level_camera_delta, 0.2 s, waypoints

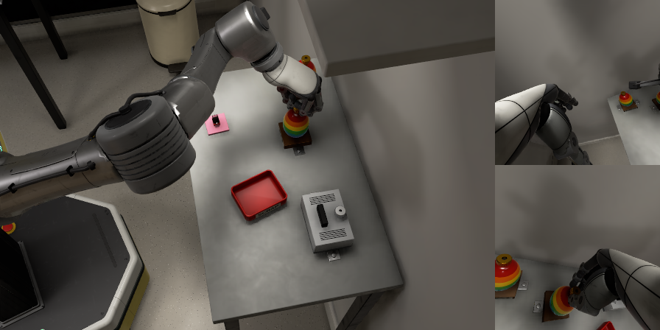R 94 856 637, 1 100 1, 94 0 -33, 11, tips 16 37 134, 26 63 135, 6 64 134, -11 43 65. L -77 657 852, 0 100 0, -88 0 -48, 104, tips 9 10 133, 25 -112 135, 7 -113 135, -11 -113 131. Base. Camera 969, -1 87 50, 100 1 0

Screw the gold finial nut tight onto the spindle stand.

R501500499498613500489t501516495i499494498m500494498r500501497 L500500500500500500500 B500500500
